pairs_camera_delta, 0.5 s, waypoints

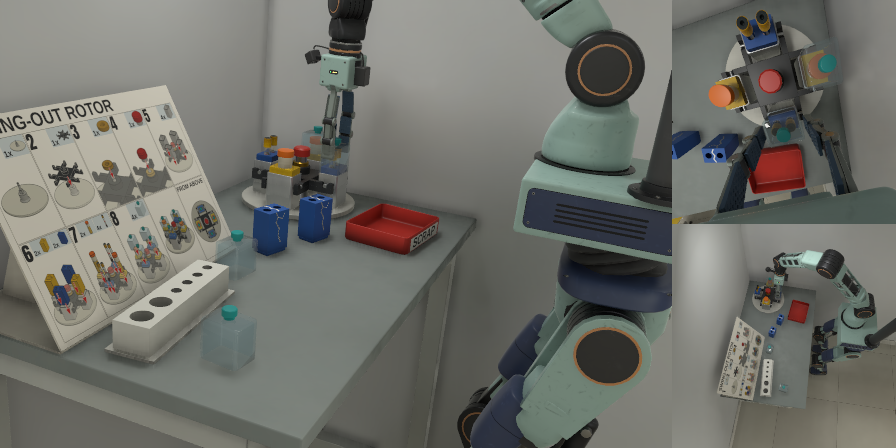R 1 -159 1447, -9 94 34, 40 -27 87, 67. Base. Camera 468, 9 -94 -33

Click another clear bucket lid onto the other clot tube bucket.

position x=+2 y=-30 z=-10 rotation rx=+0.0 ry=+0.0 rz=-0.1 | base forward=+0 left=+0 turn_left=+0.0
